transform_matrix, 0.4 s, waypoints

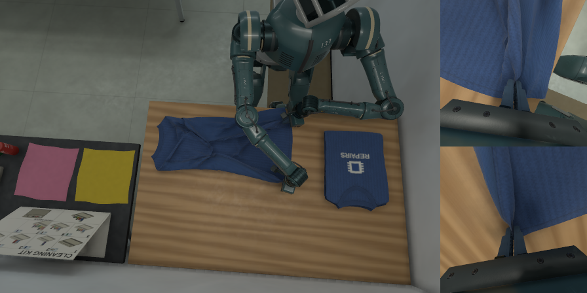R 584 -40 800, 1 0 -100, -94 34 -1, 4. L 291 -16 800, 2 -27 -96, -100 -8 0, 4. Base. Camera 679 -329 2018, -22 0 -98, 3 100 -1
right matrix: -0.335 -0.942 0.008 0.584 -0.942 0.335 0.001 -0.040 -0.004 -0.007 -1.000 0.800; gripper: 0.004
left matrix: 0.078 -0.997 0.020 0.291 -0.959 -0.081 -0.271 -0.016 0.272 0.002 -0.962 0.800; gripper: 0.004
base: 0.000 0.000 0.000

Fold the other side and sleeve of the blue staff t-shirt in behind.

right matrix: -0.327 -0.945 0.007 0.584 -0.945 0.327 0.001 -0.039 -0.003 -0.007 -1.000 0.805; gripper: 0.001
left matrix: 0.067 -0.998 0.009 0.292 -0.960 -0.067 -0.271 -0.016 0.271 0.010 -0.963 0.807; gripper: 0.005
